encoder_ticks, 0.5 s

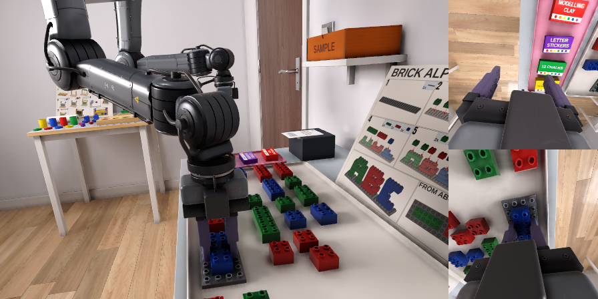R joints -7 -8 36 90 13 -80 34, 296 -437 788, 0 0 -100, -99 -12 0, 30. L joints -15 6 -21 110 3 -94 19, 320 138 880, 0 0 -100, 0 -100 0, 94. Torso joints 586. Base. Camera 323 -821 1062, -2 96 -28, 100 0 -7
1969,1957,2458,3074,2190,1140,2438,30,1879,2117,1809,3299,2082,979,2262,94,586,0,0,2048

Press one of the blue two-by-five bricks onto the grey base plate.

1971,1959,2459,3074,2191,1139,2437,44,1879,2117,1809,3301,2082,977,2262,94,586,0,0,2048
